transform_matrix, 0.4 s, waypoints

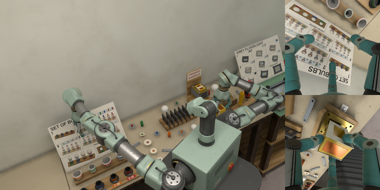R 244 -506 153, 7 4 -100, -91 41 -5, 46, tips 0 -29 145, 27 16 145, -29 16 146. L 667 214 297, 0 0 -100, -65 76 0, 84, tips 0 50 147, 43 -25 146, -43 -25 146. Base. Camera -370 657 1344, 58 -51 -63, -72 -68 -12
right matrix: -0.405 -0.912 0.073 0.244 -0.912 0.408 0.043 -0.506 -0.069 -0.050 -0.996 0.153; gripper: 0.046; thumb: 0.000 -0.029 0.145; index: 0.027 0.016 0.145; middle: -0.029 0.016 0.146
left matrix: -0.757 -0.653 -0.002 0.667 -0.653 0.757 -0.002 0.214 0.003 0.000 -1.000 0.297; gripper: 0.084; thumb: 0.000 0.050 0.147; index: 0.043 -0.025 0.146; middle: -0.043 -0.025 0.146
base: 0.000 0.000 0.000

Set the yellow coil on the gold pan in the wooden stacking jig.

right matrix: -0.408 -0.911 0.069 0.247 -0.911 0.411 0.043 -0.506 -0.068 -0.046 -0.997 0.154; gripper: 0.031; thumb: -0.001 -0.005 0.135; index: -0.011 0.002 0.124; middle: 0.013 -0.003 0.119
left matrix: -0.758 -0.652 -0.006 0.667 -0.652 0.758 -0.001 0.214 0.006 0.003 -1.000 0.297; gripper: 0.085; thumb: 0.000 0.050 0.146
